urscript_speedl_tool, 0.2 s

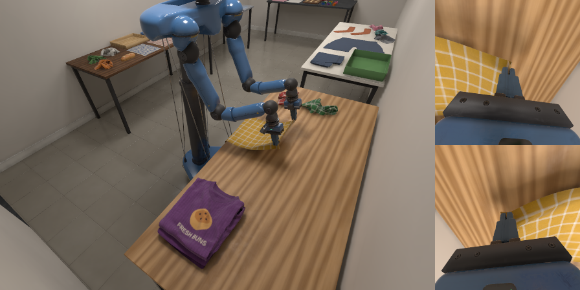R 299 861 924, 23 96 -15, -79 27 55, 2. L 460 861 1156, 23 96 -16, 79 -28 -54, 3. Base. Camera 1798, -3 68 73, 100 4 0

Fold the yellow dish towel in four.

speedl(in_tool([0.000, 0.000, 0.000, 0.00, 0.00, 0.00]), a=5) # right
rq_move(255) # right
speedl(in_tool([0.000, 0.000, 0.000, 0.00, 0.00, 0.00]), a=5) # left
rq_move(255) # left
set_base([0.129, -0.001, 0.00])
